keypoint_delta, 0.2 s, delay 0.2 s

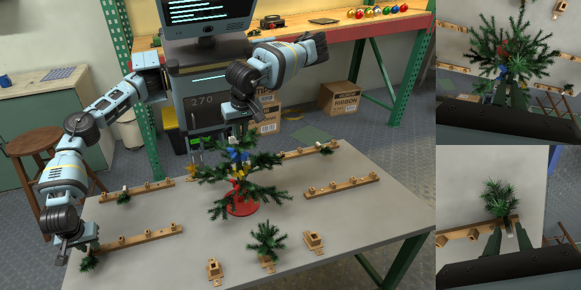R -493 710 501, -6 97 25, -97 0 -24, 30. L 34 423 674, -5 98 21, -97 0 -25, 11. Base. Camera 769, -5 56 83, 100 9 0

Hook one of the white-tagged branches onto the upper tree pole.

R500505500 L500512500511499503490499497
